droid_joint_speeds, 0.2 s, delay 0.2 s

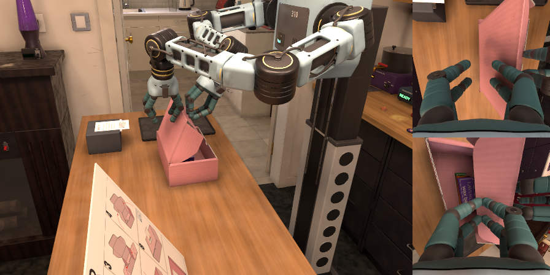R joints 80 11 -97 111 43 -89 101, 431 47 172, 57 7 -82, 82 1 57, 0, tips 18 -5 131, 19 8 131, -19 7 131, -19 -6 131. L joints 71 28 -69 82 81 -88 51, 523 66 183, 0 -24 -97, -100 -1 0, 35, tips 18 25 131, 19 -26 131, -19 -26 131, -19 24 131. Torso joints 814. Base. Camera 624 974 570, -22 -86 -45, -97 24 1

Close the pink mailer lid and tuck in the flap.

[-0.06, -0.08, -0.11, -0.03, -0.11, -0.06, 0.12, 1.00, 0.000, 0.000, 0.000, 0.000, 0.000, 0.000, 0.000, 0.000, 0.000, 0.000, 0.000, 0.000, 0.02, -0.09, -0.10, -0.04, -0.08, -0.08, 0.08, 0.69, 0.000, 0.000, 0.000, 0.000, 0.000, 0.000, 0.000, 0.000, 0.000, 0.000, 0.000, 0.000, 0.001, 0.000, 0.000, 0.00]
